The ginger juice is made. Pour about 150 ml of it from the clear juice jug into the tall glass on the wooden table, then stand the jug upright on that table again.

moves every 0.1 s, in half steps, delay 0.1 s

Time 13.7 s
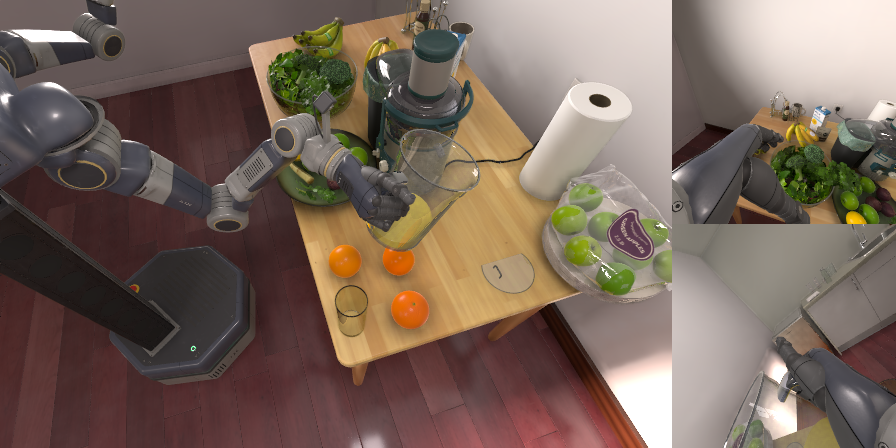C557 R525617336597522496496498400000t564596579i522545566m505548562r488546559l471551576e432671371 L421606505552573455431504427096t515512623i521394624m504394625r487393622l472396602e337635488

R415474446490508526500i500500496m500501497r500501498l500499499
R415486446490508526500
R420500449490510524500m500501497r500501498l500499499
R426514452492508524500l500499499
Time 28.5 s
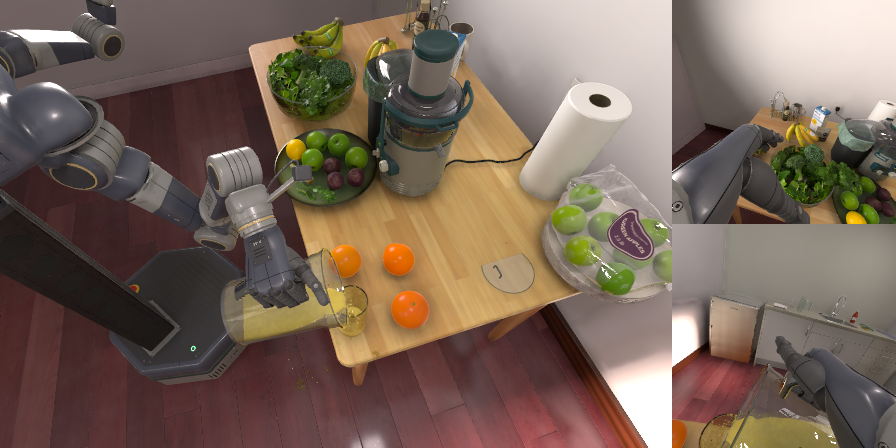C557 R483643305542587474504469405000t565596579i522544562m505546559r488543556l471546555e427675361 L421606504552573455431504427096t515512623i521394624m504394625r487393622l472396602e337635488

hold
R498494500
R498494500501500504500
hold
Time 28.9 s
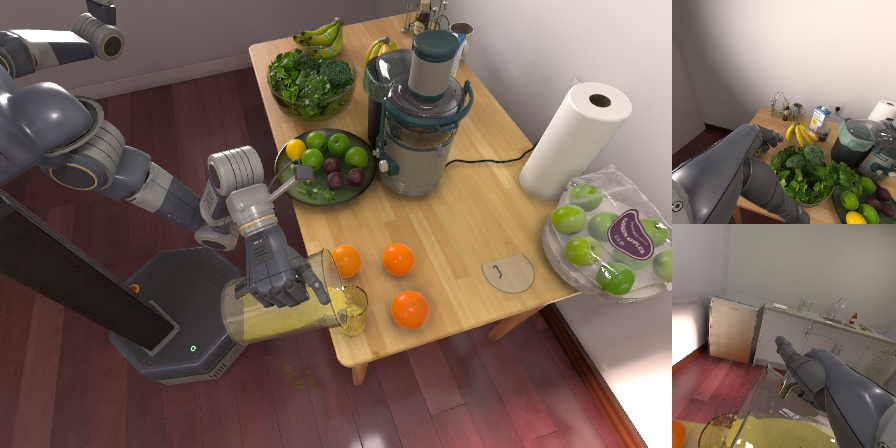C557 R484642305542587474504469405000t565596579i522544562m505546559r488543556l471546555e427674361 L421606504552573455431504427096t515512623i521394624m504394625r487393622l472396602e337635488

R498494500501500504500
hold
hold
R498494500501500504500
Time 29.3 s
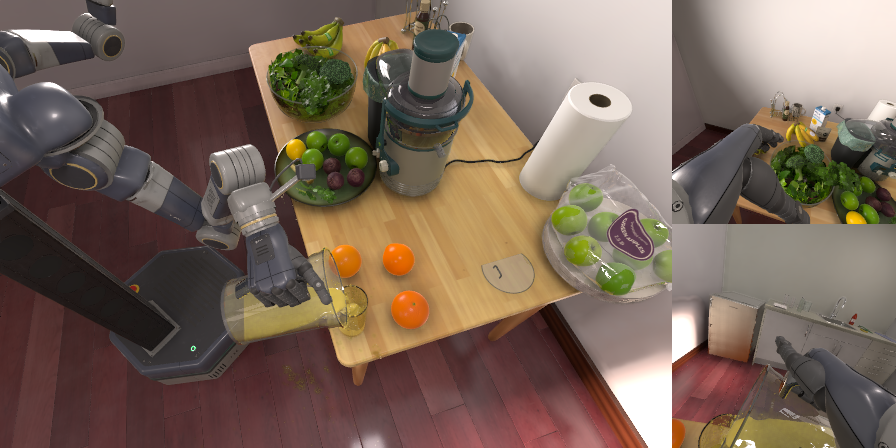C557 R484642305541587474505469405000t565596579i522544562m505546559r488543556l471546555e428674361 L421606504552573455431504427096t515512623i521394624m504394625r487393622l472396602e337635488

hold
hold
R498496500499500504500
hold
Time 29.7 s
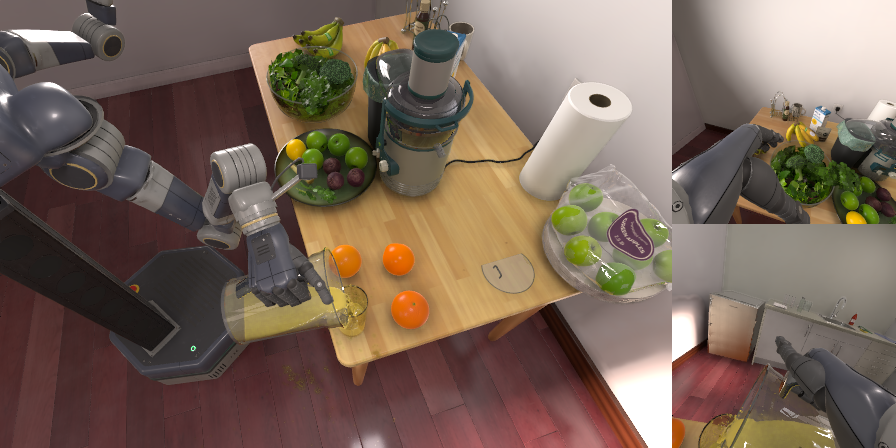C557 R484642305539588474505469405000t565596579i522544562m505546559r488543556l471546555e429674361 L421606504552573455431504427096t515512623i521394624m504394625r487393622l472396602e337635488

hold
R498494500
R498494500501500504500
hold
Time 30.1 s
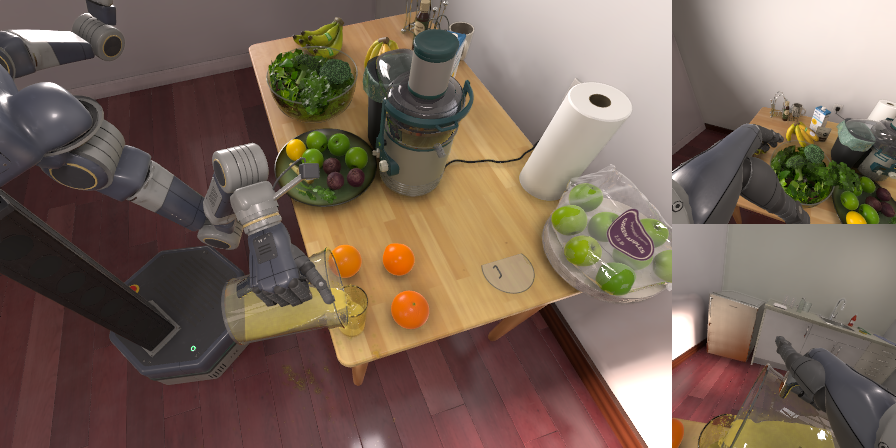C557 R484642305539588473506469405000t565596579i522544562m505546559r488543556l471546555e429673361 L421606504552573455431504427096t515512623i521394624m504394625r487393622l472396602e337635488

hold
hold
R494496499502500500500
R490498500501500496500
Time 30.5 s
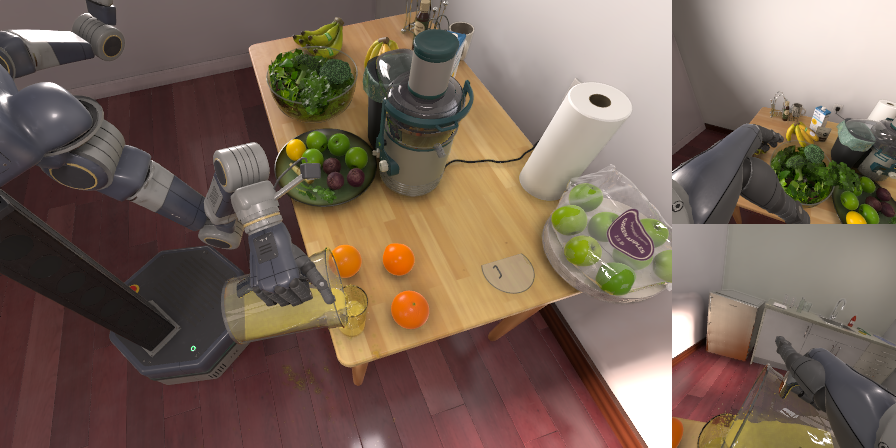C557 R484642305539588474505469405000t565596579i522544562m505546559r488543556l471546555e429673361 L421606505552573455431504427096t515512623i521394624m504394625r487393622l472396602e337635488

R487502498501500492500
R486504499502500489500
R484504499502500487500
R484506499502500487500
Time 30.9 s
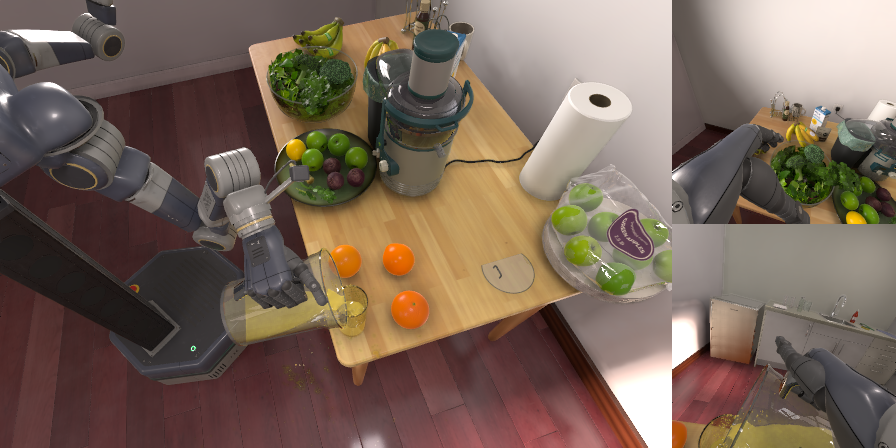C557 R482643305546585474503470405000t565596579i522544562m505546559r488543556l471546555e424676362 L421606504552573455431504427096t515512623i521394624m504394625r487393622l472396602e337635488

R483506497504500487500
R481502497503500485500
R481496497503500483500
R484490499503500483500
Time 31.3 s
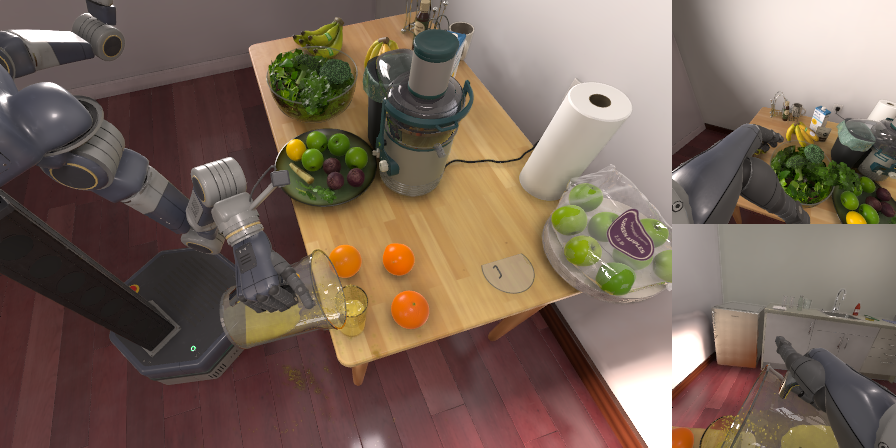C557 R480644305557579476499472404000t565596579i522544562m505546559r488543556l471546555e416680361 L421606504552573455431504427096t515512623i521394624m504394625r487393622l472396602e337635488

R485486497503500485500
R486486499502500487500
R486488499502500487500
R487490498502500489500
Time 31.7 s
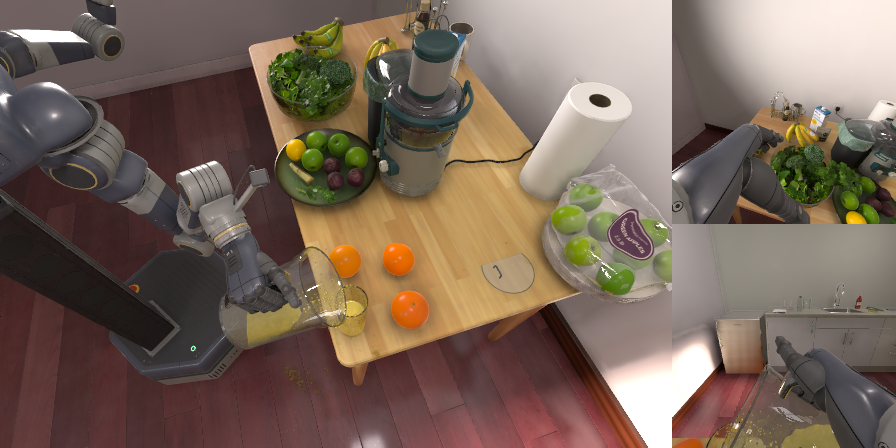C557 R477642304566572478496473404000t565596579i522544562m505546559r488543556l471546555e412681361 L421606505552573455431504427096t515512623i521394624m504394625r487393622l472396602e337635488

R489490498503500491500
R492492499501500494500
hold
R496496499502500500500
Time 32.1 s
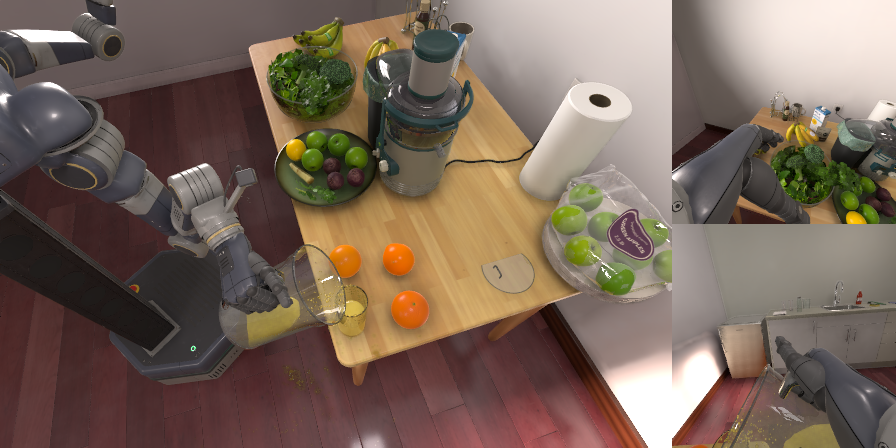C557 R476641304570568478495474404000t565596579i522544562m505546559r488543556l471546555e410682361 L421606505552573455431504427096t515512623i521394624m504394625r487393622l472396602e337635488

hold
hold
hold
hold
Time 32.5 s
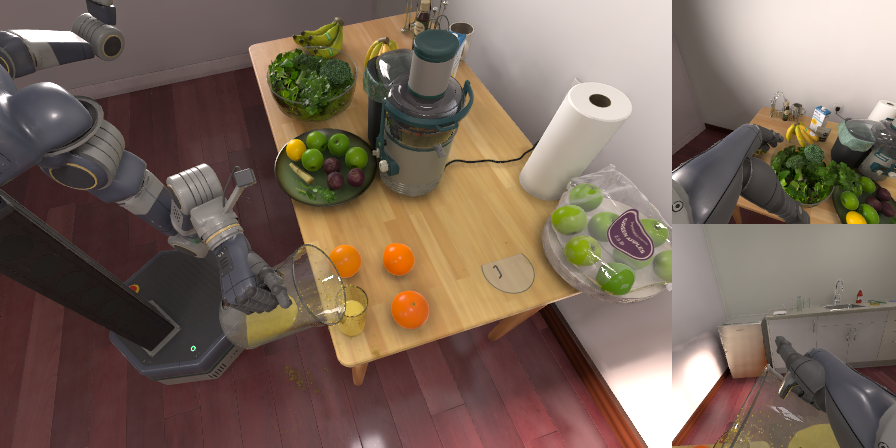C557 R476640304570568478494475403000t565596579i522544562m505546559r488543556l471546555e410682361 L421606505552573455431504427096t515512623i521394624m504394625r487393622l472396602e337635488

hold
hold
hold
R500494502500500500500
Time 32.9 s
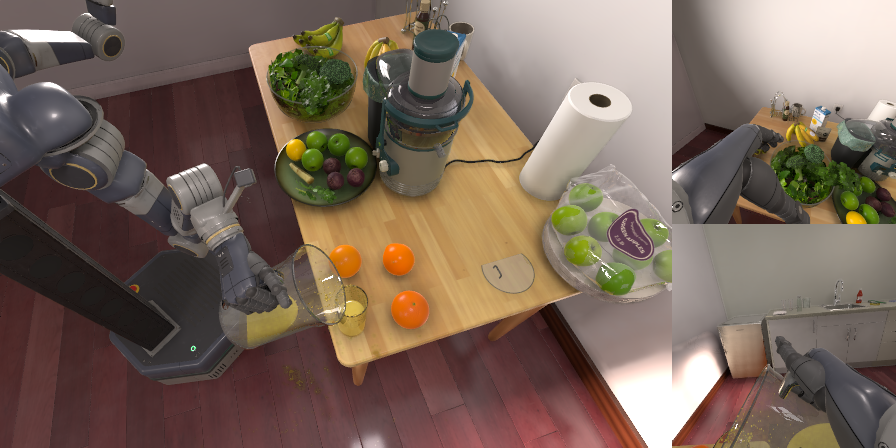C557 R476640304570568478494475403000t565596579i522544562m505546559r488543556l471546555e410682361 L421606505552573455431504427096t515512623i521394624m504394625r487393622l472396602e337635488

R503492506
R510486508502500498500
R514480512503498493500
R521472517503498491500
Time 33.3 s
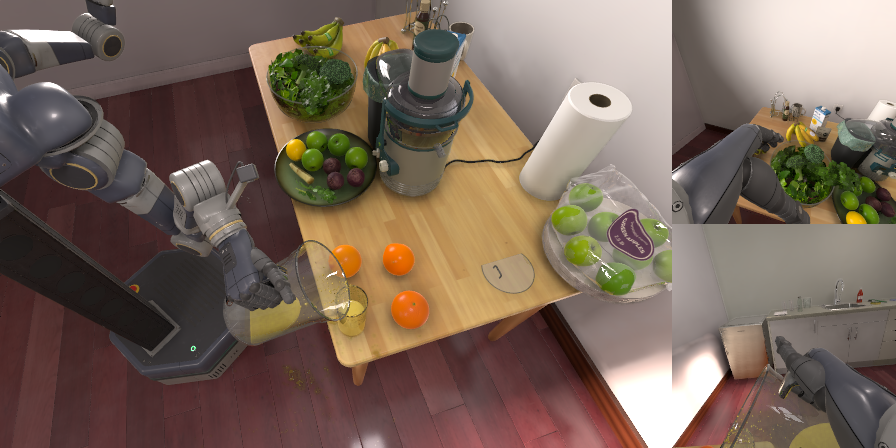C557 R479638306572566479494476403000t565596579i522543562m505546559r488543556l471546555e413681362 L421606505552573455431504427096t515512623i521394624m504394625r487393622l472396602e337635488

R528466521505498491500
R535462526504496489500
R542456531503496485500
R549448536505496483500
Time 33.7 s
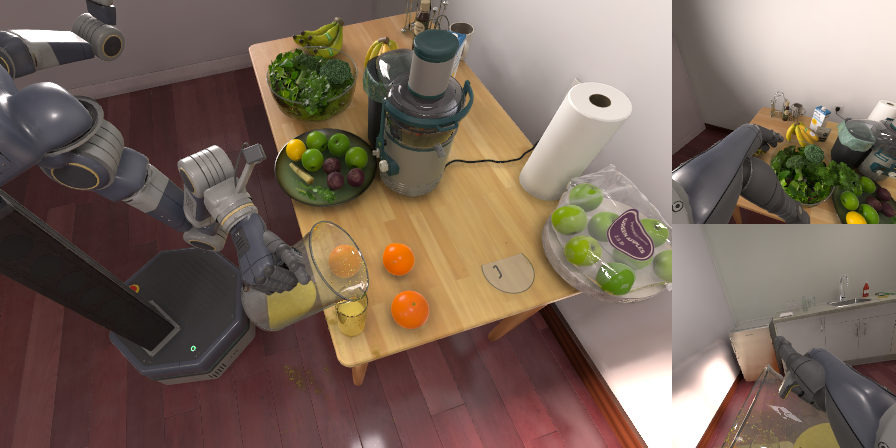C557 R488630312579559483494479402000t565596579i522543562m505546559r488543556l471546555e421677364 L421606505552573455431504427096t515512623i521394624m504394625r487393622l472396602e337635488

R556444539507496481500
R563444544506494479500
R567448547506494477500
R572460552508494474500e521488513
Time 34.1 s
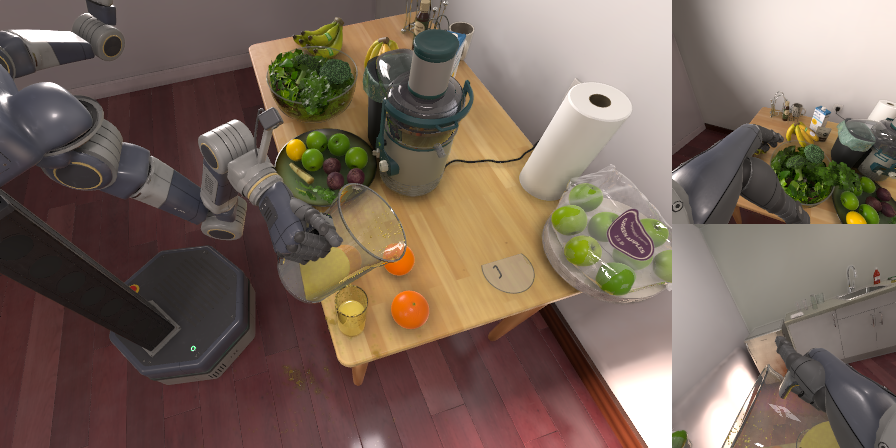C557 R503618322588546488495484401000t565596579i522543562m505546559r488543556l471546554e431671368 L421606505552573455431504427096t515512623i521394624m504394625r487393622l472396602e337635488

R577474553509492472500
R581492555509492472500
R581506557507494470500
R579522555507494472500
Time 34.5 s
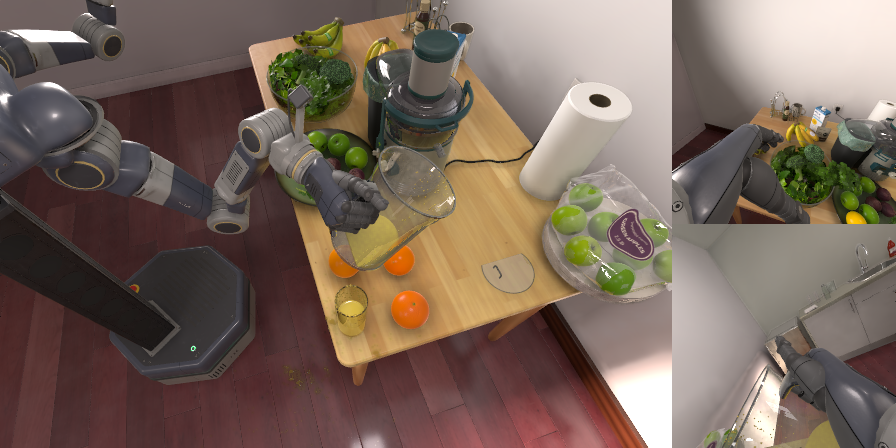C557 R522616334596526495497491400000t565596579i522543562m505546559r488543556l471546554e431671370 L421606505552573455431504427096t515512623i521394624m504394625r487393622l472396602e337635488

R574534552509494472500
R570544549508494474500
R567548547508494476500
R563550544508494476500
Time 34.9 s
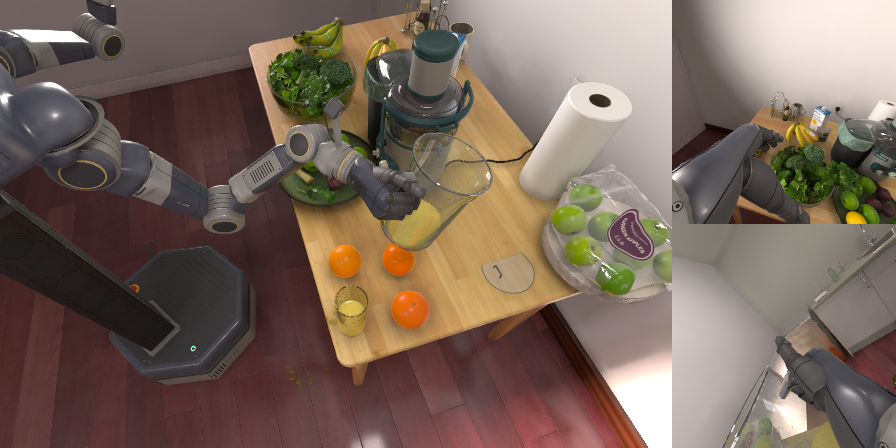C557 R539625346600508500501496400000t565596579i522543562m505546559r488543556l471546554e428673372 L421606505552573455431504427096t515512623i521394624m504394625r487393622l472396602e337635488

R558550538506494479500
R551552536507496481500
R546550532507496482500
R539550528505496485500e518492489
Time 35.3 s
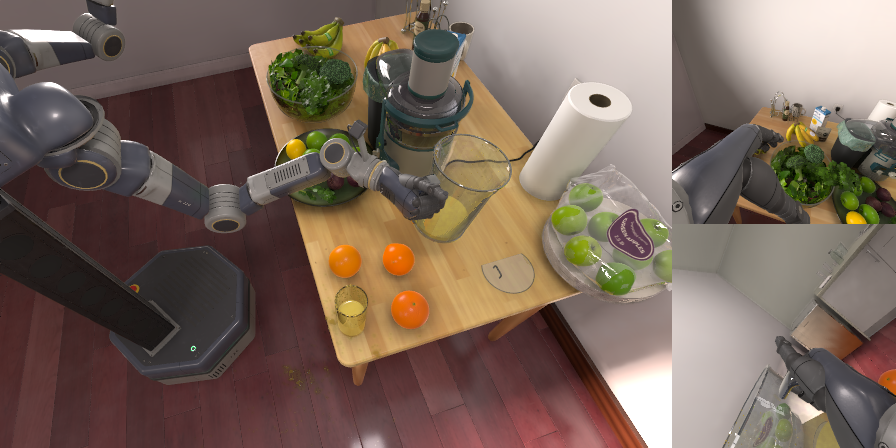C557 R552637355600493504504500400000t565596579i522543562m505546559r488543556l471546554e430672372 L421606505552573455431504427096t515512623i521394624m504394625r487393622l472396602e337635488

R535548524506498487500r500502497
R528550519506498489500
R521548515504498489500
R512548510503498493500
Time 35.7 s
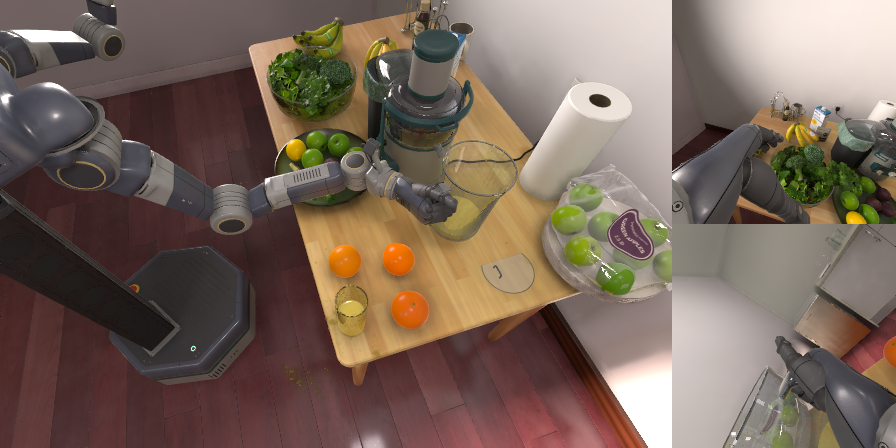C557 R559649359599484506506502400000t565596579i522543562m505546559r488543556l471546554e434670369 L421606505552573455431504427096t515512623i521394624m504394625r487393622l472396602e337635488

R505544505
R500540502502500498500
R496538501
R496534499
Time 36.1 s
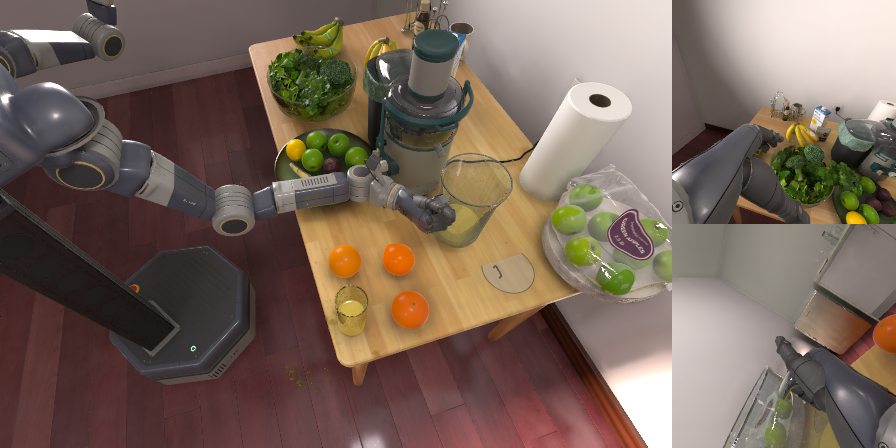C557 R561659360598483506506502400000t565596579i522543562m505546559r488543556l471546554e435669368 L421606505552573455431504427096t515512623i521394624m504394625r487393622l472396602e337635488

R496530499502500500500
R498522498
R498518498
R496514499
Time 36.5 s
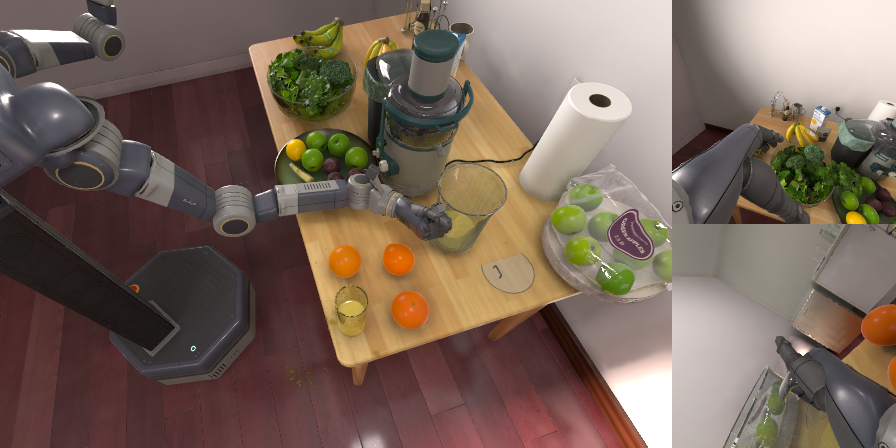C557 R561666360598483506506503400000t565596579i522543562m505546559r488543556l471546554e435669368 L421606505552573455431504427096t515512623i521394624m504394625r487393622l472396602e337635488

R496510501
R496504501
R498500500
hold
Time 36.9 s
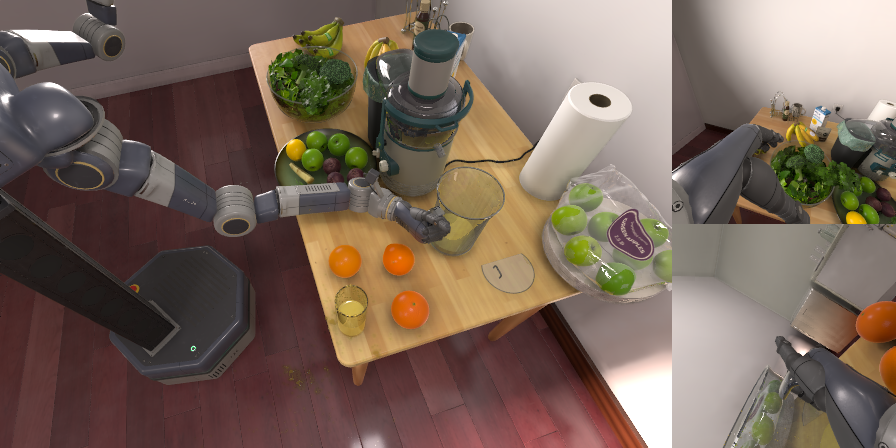C557 R561668360598483506506502400000t565596579i522543562m505546559r488543556l471546554e436668368 L421606505552573455431504427096t515512623i521394624m504394625r487393622l472396602e337635488

R496496499
hold
hold
hold
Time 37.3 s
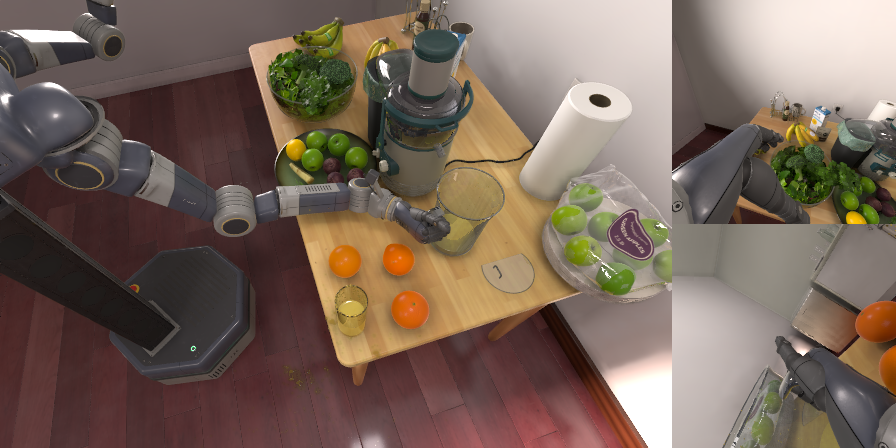C557 R560669360598483506506503400000t565596579i522543562m505546559r488543556l471546554e436668368 L421606505552573455431504427096t515512623i521394624m504394625r487393622l472396602e337635488

hold
hold
hold
R496494501
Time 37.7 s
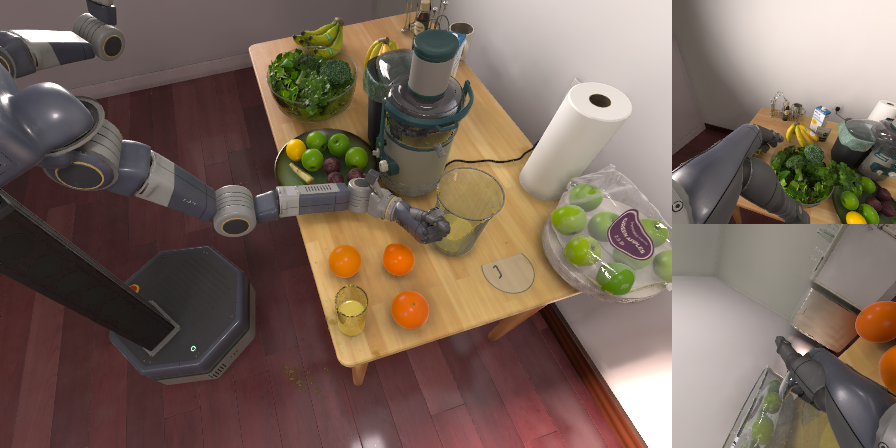C557 R560669360598483506506503400000t565596579i522543562m505546559r488543556l471546554e436668368 L421606505552573455431504427096t515512623i521394624m504394625r487393622l472396602e337635488

hold
hold
hold
R498496500i500500501m501500501r500500501l500499502
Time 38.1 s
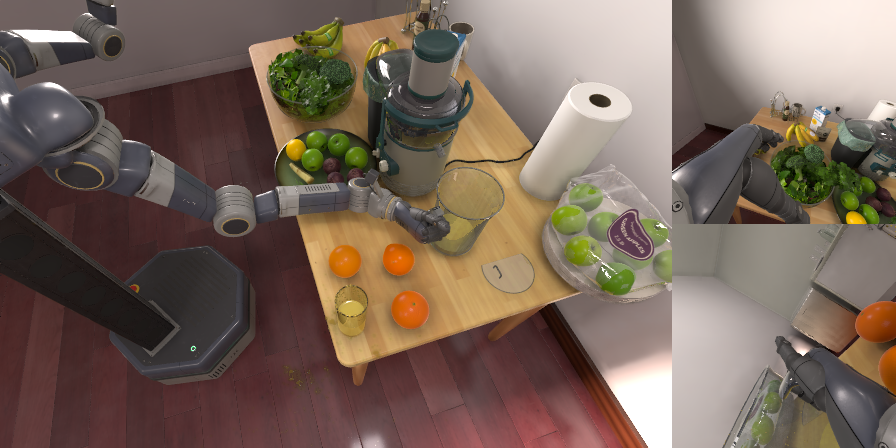C557 R560668360598483506506503400000t565596579i522543562m505546559r488543556l471546554e436669368 L421606505552573455431504427096t515512623i521394624m504394625r487393622l472396602e337635488

Ri500505520m500502523r501502522l501501516
Ri500525537m500525547r500523545l499512531
Ri501534536m500539548r499531544l498521531
Ri501532523m500539530r498533528l497520520
